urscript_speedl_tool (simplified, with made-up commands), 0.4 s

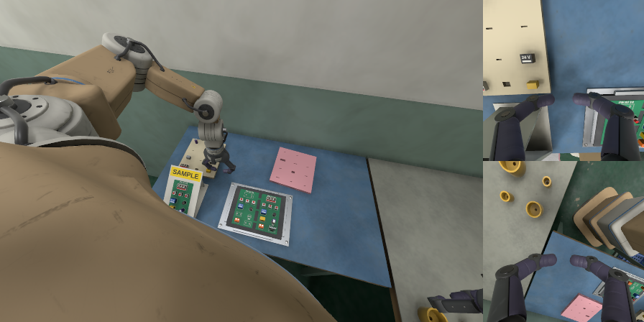R 418 455 -29, 0 100 0, -99 0 -14, 18, tips 0 -18 130, 0 17 131. L -89 603 369, 0 100 0, 97 0 -23, 25, tips 0 21 130, 0 -20 130. Base. Head 40 55. Camera 656, 0 82 57, 100 0 0

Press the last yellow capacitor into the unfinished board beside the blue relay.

right: speedl(in_tool([-0.001, 0.002, -0.001, 0.00, 0.00, 0.00]), a=5)
right: rq_move(219)
right: set_thumb([0.000, 0.000, 0.000])
right: set_index([0.000, 0.000, 0.000])
left: speedl(in_tool([0.016, -0.127, 0.012, 0.00, 0.00, 0.00]), a=5)
left: rq_move(205)
left: set_thumb([0.000, 0.000, 0.000])
left: set_index([0.000, 0.000, 0.000])
set_base([0.000, 0.000, 0.000])
set_head([0.00, 0.00])
